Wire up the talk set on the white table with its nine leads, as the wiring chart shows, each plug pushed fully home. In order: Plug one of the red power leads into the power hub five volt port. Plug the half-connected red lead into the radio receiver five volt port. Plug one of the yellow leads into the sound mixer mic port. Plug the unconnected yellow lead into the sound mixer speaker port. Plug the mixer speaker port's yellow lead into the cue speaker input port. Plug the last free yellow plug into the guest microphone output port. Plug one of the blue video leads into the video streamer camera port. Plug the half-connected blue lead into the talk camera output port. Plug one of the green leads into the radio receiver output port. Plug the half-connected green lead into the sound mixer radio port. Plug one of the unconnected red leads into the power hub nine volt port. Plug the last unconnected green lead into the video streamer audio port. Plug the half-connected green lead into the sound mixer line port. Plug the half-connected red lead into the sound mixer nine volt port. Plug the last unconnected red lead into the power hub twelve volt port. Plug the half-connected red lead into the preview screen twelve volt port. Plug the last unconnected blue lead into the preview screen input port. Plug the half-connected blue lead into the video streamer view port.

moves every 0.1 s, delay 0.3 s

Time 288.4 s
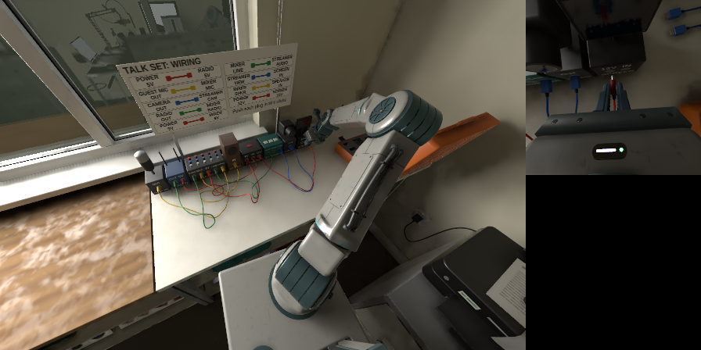C549 R558644433480587546592500540011e569549330

hold
hold
hold
hold
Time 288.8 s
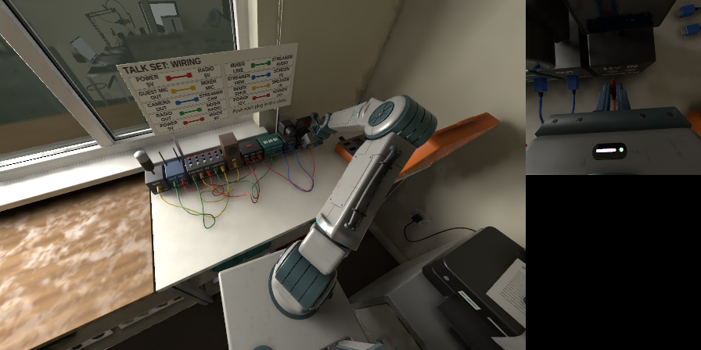C549 R557648434479587546591500542011e571552332

R501500499
hold
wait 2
R500499501
R499499503
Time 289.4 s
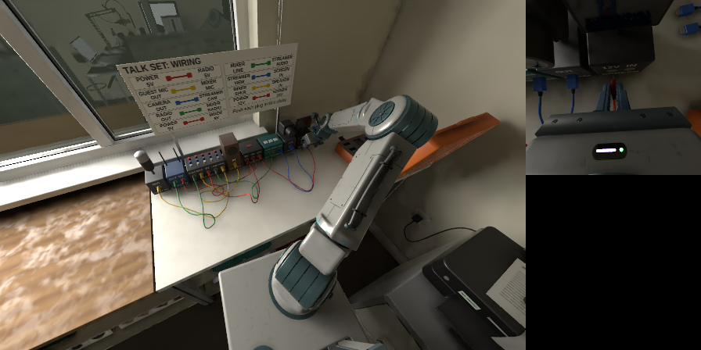C549 R557648434479587546591500541011e571552332

R498499504501499500500
R497499505
R498499505
R497500506
R497500506
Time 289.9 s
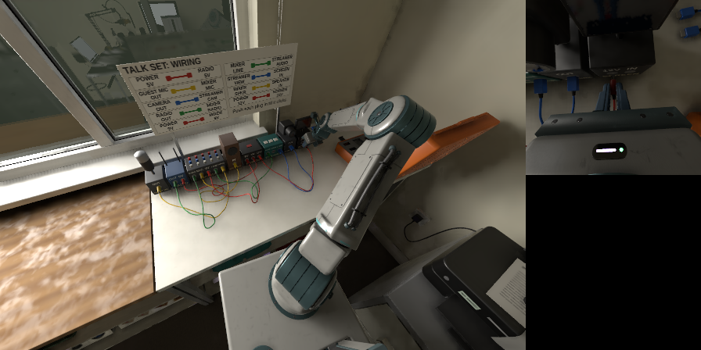C549 R556648435479586546591500542011e571552332

R497500507
R497500508
R497500509
R496500510
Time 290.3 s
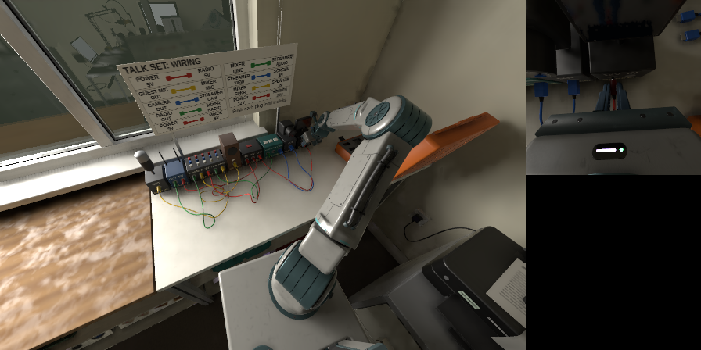C549 R555648437479587545591500542011e570553334

R498500507
R500501501500500500500
R500500501501500500500
hold
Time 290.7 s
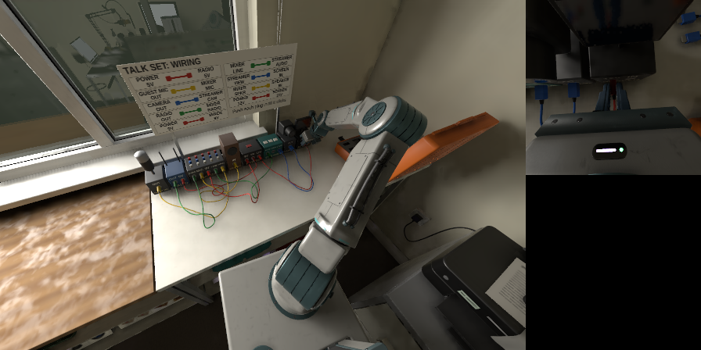C549 R555648438479587545591500542011e569554336

hold
hold
hold
R500500500500500500500
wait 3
R500500500500500500514
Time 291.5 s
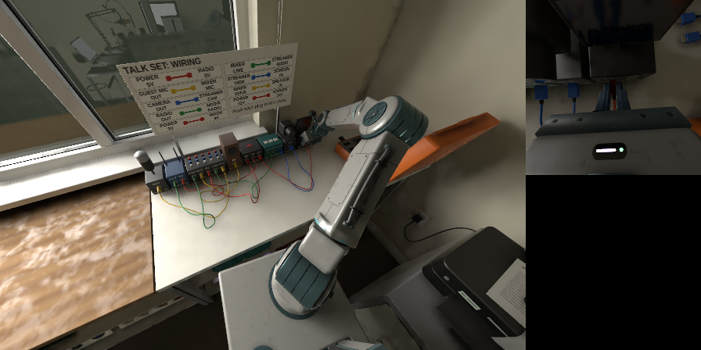C549 R555648437479587545591500542011e570554335

R500500500500500500507
hold
hold
hold
hold
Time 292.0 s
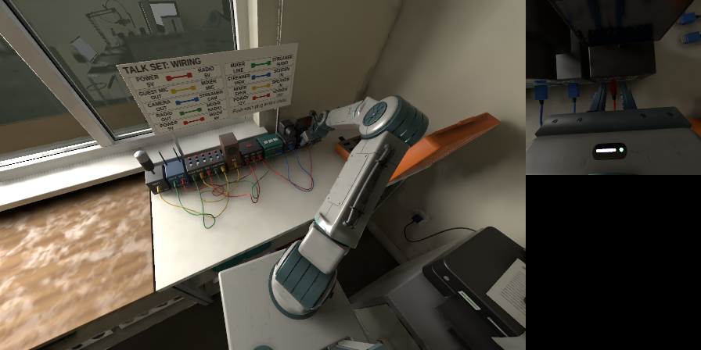C549 R555648438479587545591500542025e570554335

hold
R502493497501501500500
R505481492
R515472498502504500500
R527470513502508499500
R536474527502512499500
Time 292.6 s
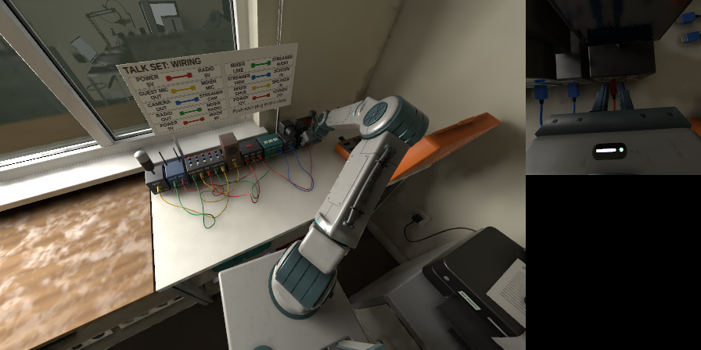C549 R555647437479587545591500542018e570553334

R539476534502513498500
R538481537502515498500
R537486540503516498500
R533495544503517499500
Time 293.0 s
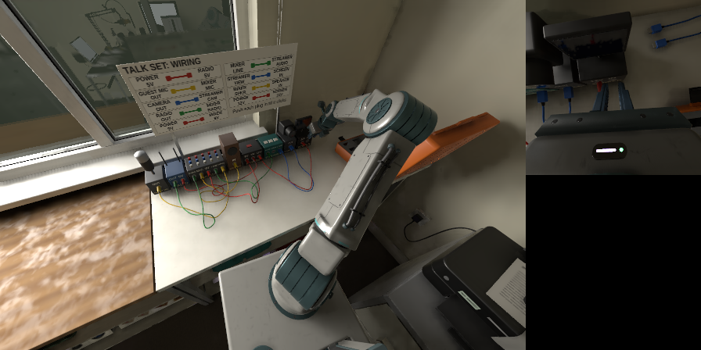C549 R565636441485586549595498532018e568550332

R529506547504518500500
R520519548504519501500
R512528546504519502500
R505530539504516502500
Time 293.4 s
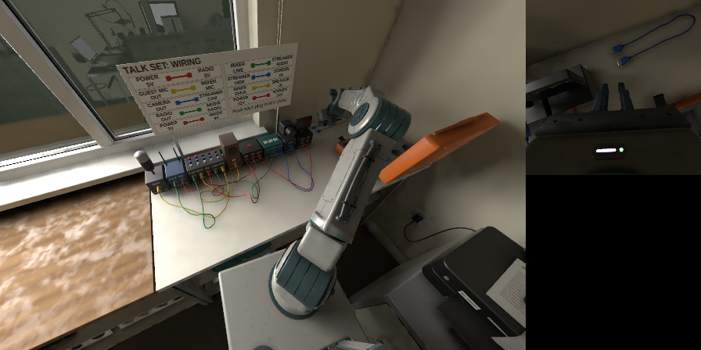C549 R580629457497584554599496511018e565558342

R501528530504512502500
R500518518503507501500
R500509508
R500502502501501500500
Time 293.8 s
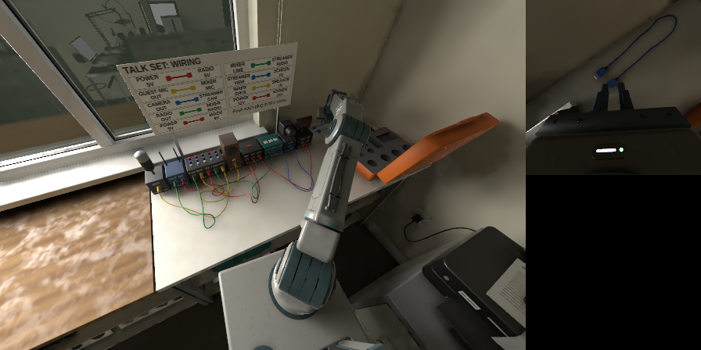C549 R586639475509582557599499486018e559578357

hold
R500500500500500500528
R500505500
R499514500
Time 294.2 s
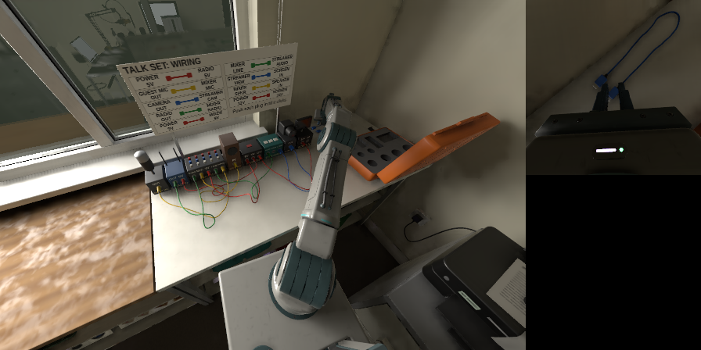C549 R586644480512580558598501480018e557585361

R499521500499500500500
R499522501
R499519501
R499516500
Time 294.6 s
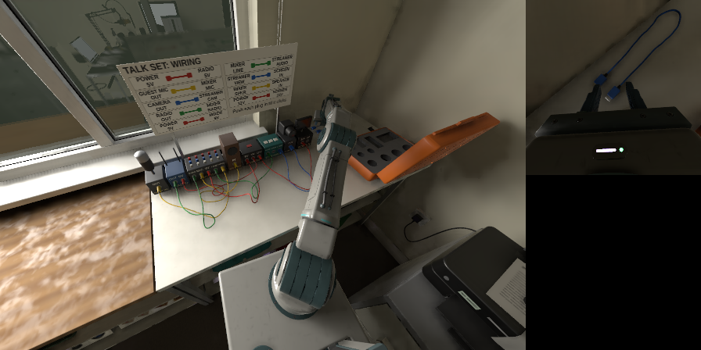C549 R586646480512580558598501480046e557586362

R499511500
R500505500
hold
hold
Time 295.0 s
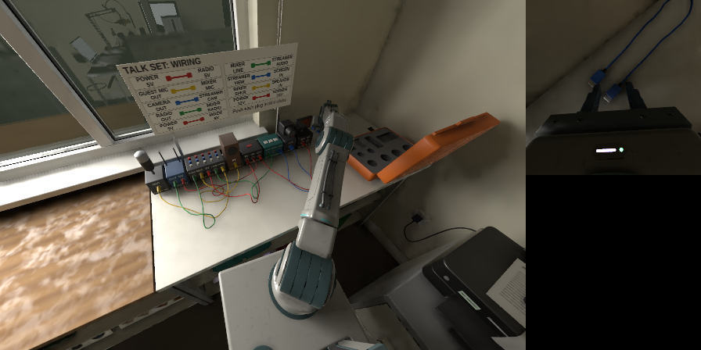C549 R586654480512581558598500480046e557590363

hold
hold
hold
R499499500
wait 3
R500501500500500500491
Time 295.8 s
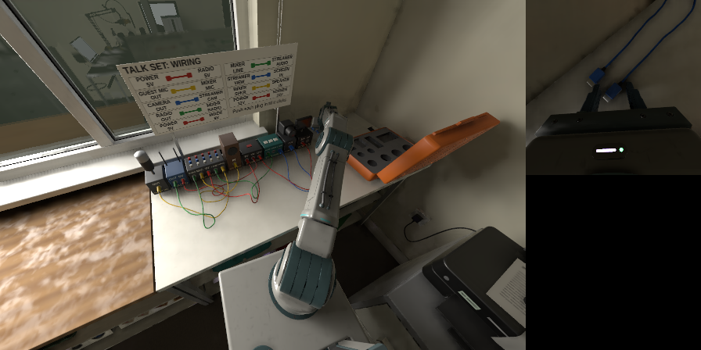C549 R586655480512581558598500480046e557590363

R500503500
R500504500
R500505500
R500505500
R500500500
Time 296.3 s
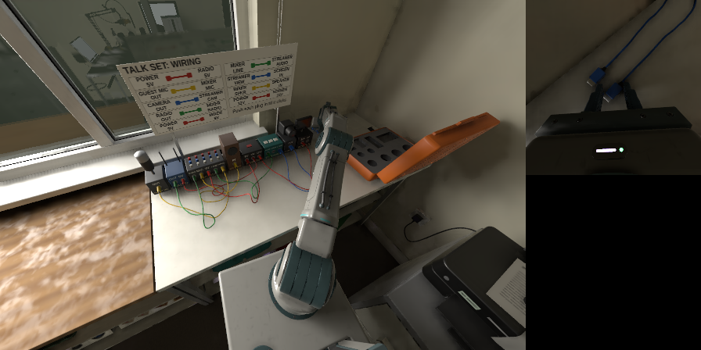C549 R585656480512581558598500480037e557591363

hold
hold
hold
hold
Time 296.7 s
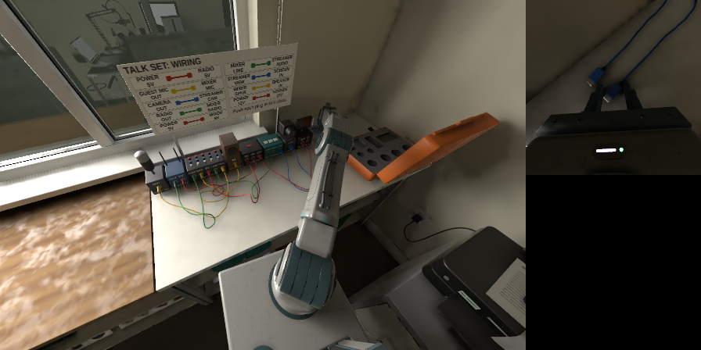C549 R585656480512581558598500480037e557591363

hold
R500500500500500500463
R499500500
hold
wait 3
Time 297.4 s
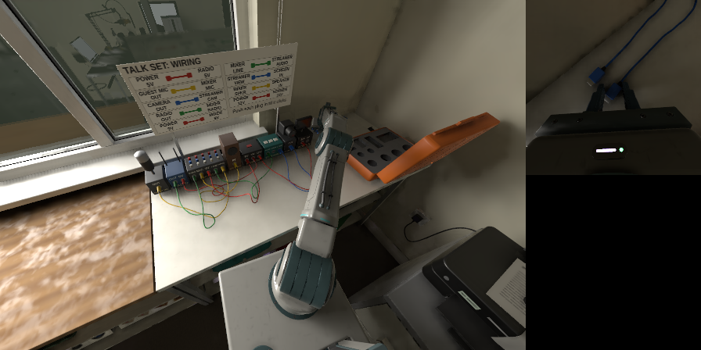C549 R585656480512581558598500480032e557591363

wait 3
R500490500
R500476500
R500474500
R500487500
hold
hold
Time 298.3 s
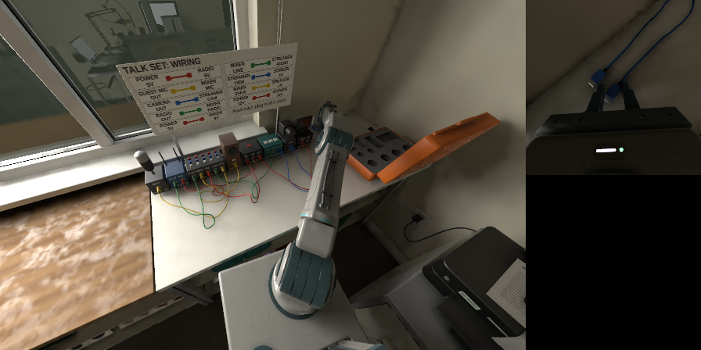C549 R585652480512581558598500480031e556589362

R500486497499501500500
R501472495
R501456491499502501500
R501449488499503502500
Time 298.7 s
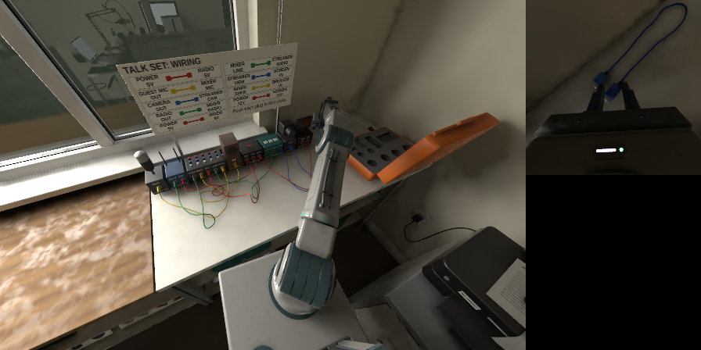C549 R585649480512581558598500480031e556588362

R501443486499503502500
R501443485500503502500
R501444484500503501500
R501444484501503501500
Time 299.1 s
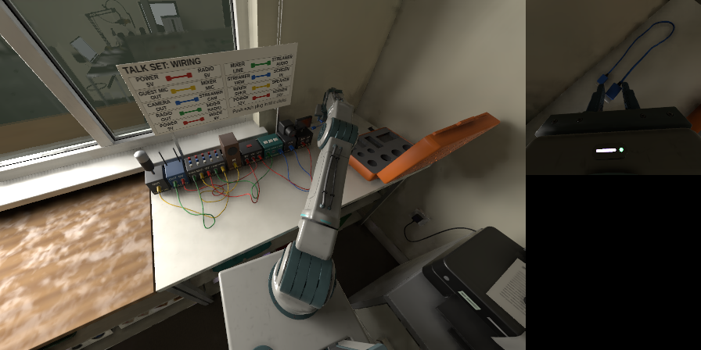C549 R585634477512582556597501477031e555579359

R500443483501503500500
R501444482502503500500
R500444482502503500500
R500444482502503500500
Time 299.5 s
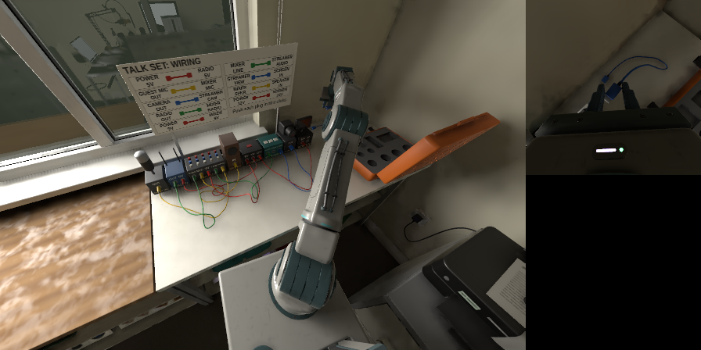C549 R586610471513581556596503473031e554566353

R500445481502502500500
R500446479502502500500
R501447474502502499500
R501449471502502499500
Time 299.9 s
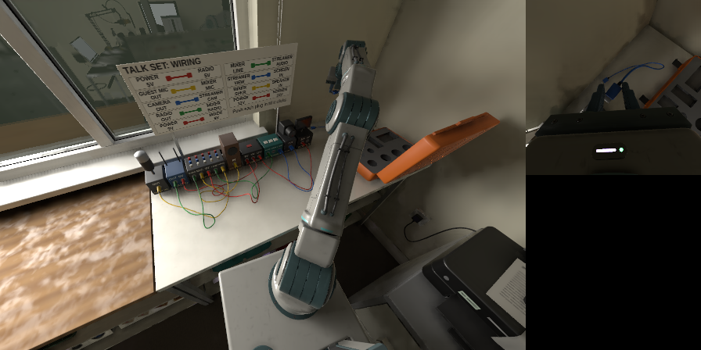C549 R586587463515580558595504469031e552555346

R502452467502502499500
R503455463502502499500
R503458459502501498500
R503460456
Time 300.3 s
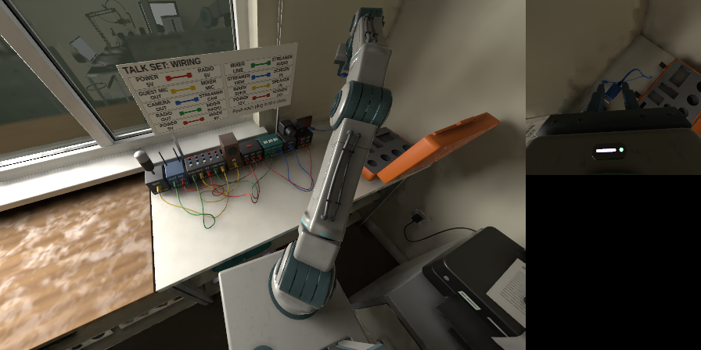C549 R586566453518578560594504467031e550545337

R503463454501500498500
R504465453501500498500
R503465452501500498500
R503466452501500499500
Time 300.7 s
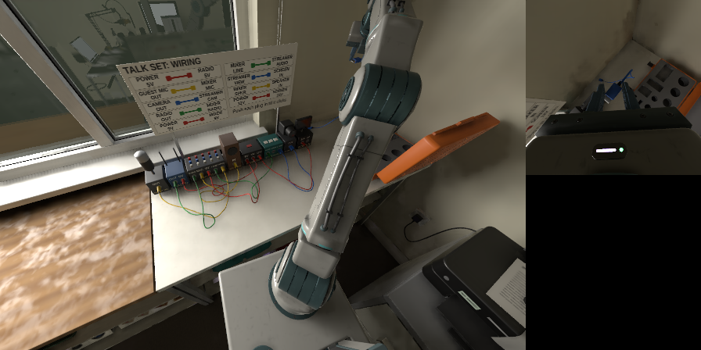C549 R587548437520576562594503465031e547534323

R502468452501499499500
R499471451501498498500
R489483451499494499500
R477498455498488500500
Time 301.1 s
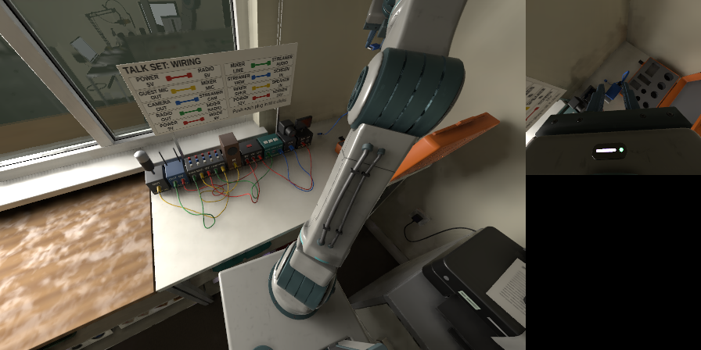C549 R588534417522574564594502465031e542525306

R467515465497484500500
R462527474496482500500
R460535482495481501500
R460536484495481501500
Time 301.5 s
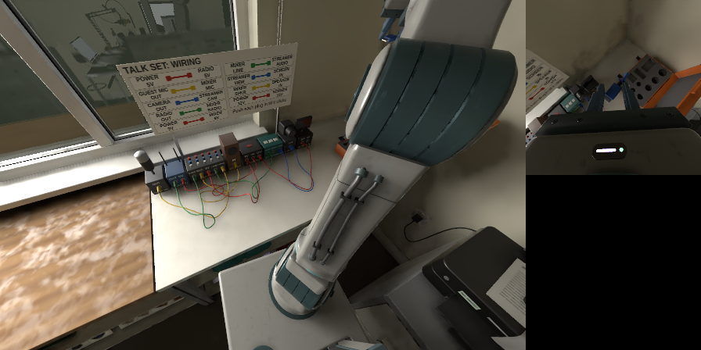C549 R584527398518574565597500474031e534520290

R460536484495481500500
R460537484495481500500
R462539484496481500500e485501487
R464541485497481500500
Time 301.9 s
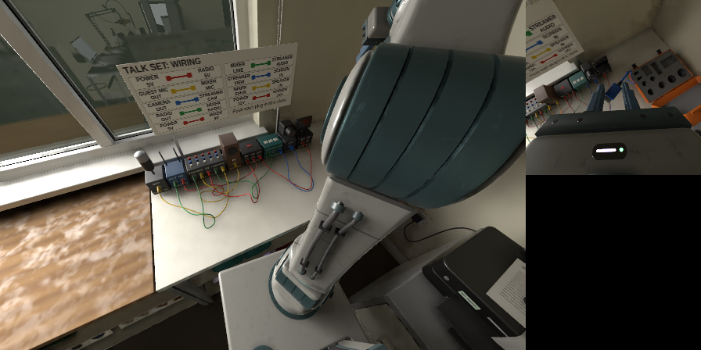C549 R568539389500577564600500500031e525519279

R465542485497481499500
R466543486497480499500
R469544487497480500500
R471546487498480500500
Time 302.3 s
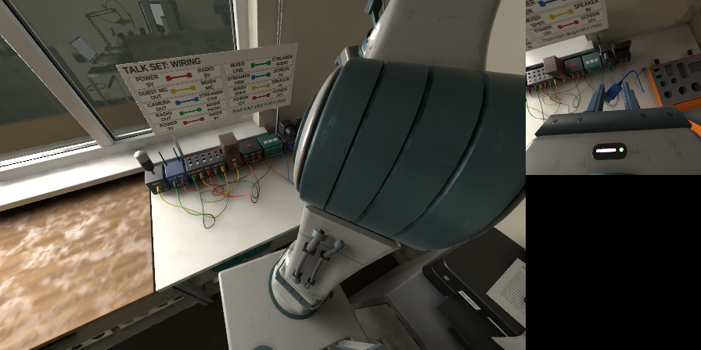C549 R552555382485580558596499527031e519519273

R472547488499480500500
R473548488499480500500
R474548489499480500500
R475549489499480499500
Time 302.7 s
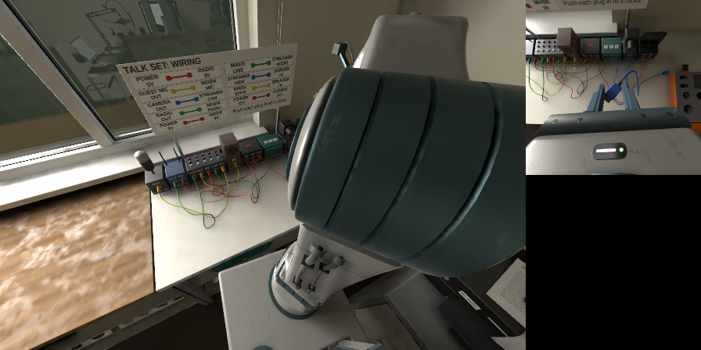C549 R539574377470582549585500553031e518519270

R476549488500479499500
R478549486500479500500
R483548485500480500500
R487547483500480500500
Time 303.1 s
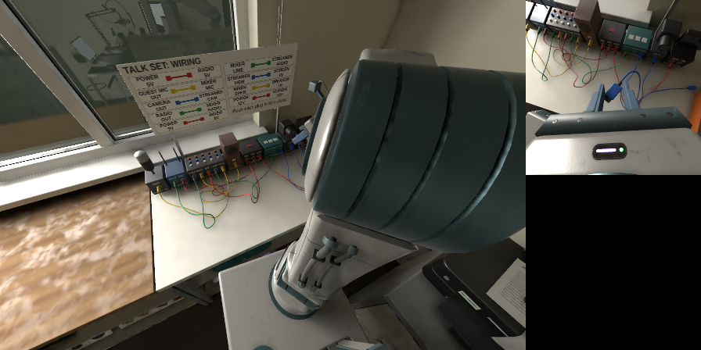C549 R528594373458583537567500574031e521519273

R493546481500480501500
R497546479500479501500
R502546477500479501500
R505545475500480501500
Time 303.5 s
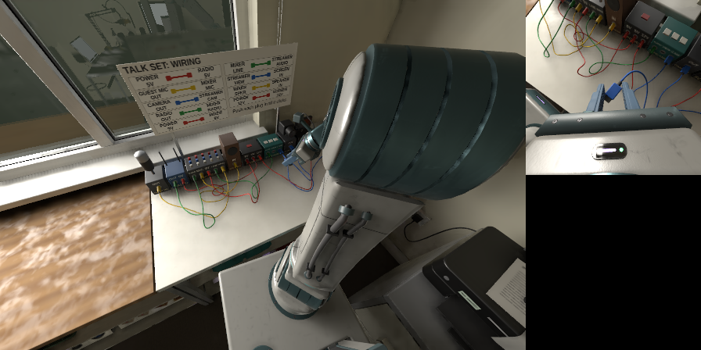C549 R521614367449583524542499591031e526519282

R507543475500481501500e527510534
R507541477500482501500e527512532
R507533482500486501500
R506526486499490500500
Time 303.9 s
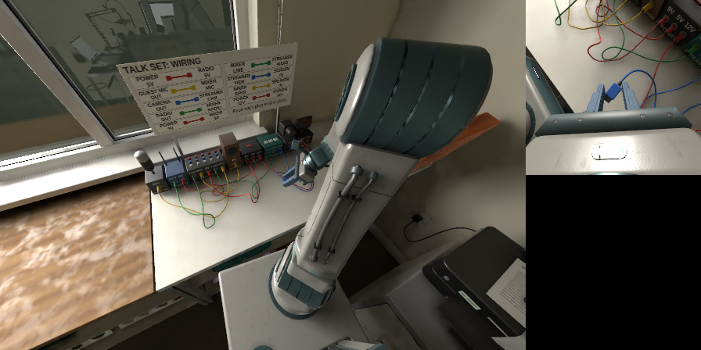C549 R521633358443582509515500599031e534521296

R506521489500493500500
R506520490500494500500
R507519491500494500500
R506517492500495499500
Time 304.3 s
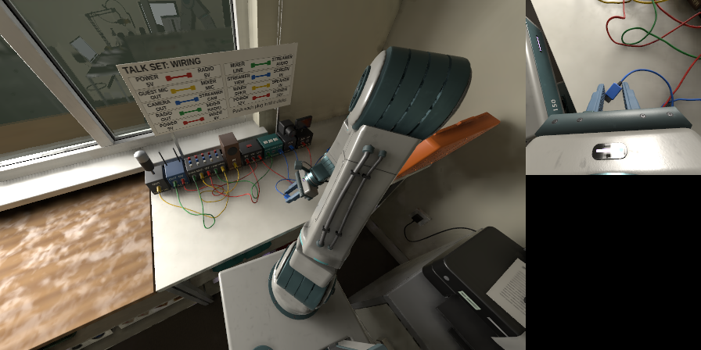C549 R524647350441581496494500600031e543526307

R504510495
hold
hold
R500500500
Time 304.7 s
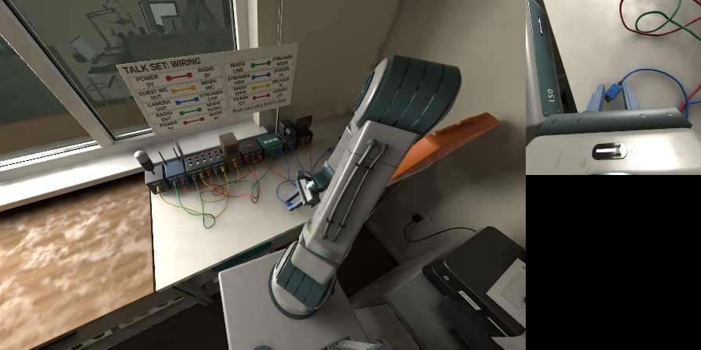C549 R526655346442581492486500599031e549529313

hold
hold
R500500500500500500514
R500500500500500500509
hold
